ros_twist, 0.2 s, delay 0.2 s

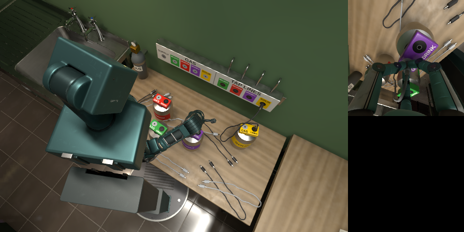R 282 -209 239, 8 14 -99, -92 40 -2, 10, tips 0 -8 148, 12 7 149, -16 9 150. Base. Camera -131 -202 1293, 40 8 -91, 15 -99 -2

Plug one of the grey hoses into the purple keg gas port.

twist: {linear: {x: 0.000, y: -0.003, z: -0.016}, angular: {x: 0.02, y: 0.01, z: 0.04}}
gripper: {position: 0.043}
thumb: {thumb_x: 0.000, thumb_y: 0.000, thumb_z: 0.000}
index: {index_x: 0.000, index_y: 0.000, index_z: 0.000}
middle: {middle_x: 0.000, middle_y: 0.000, middle_z: 0.000}
cmd_vel: {linear: {x: 0.000, y: 0.000}, angular: {z: 0.00}}
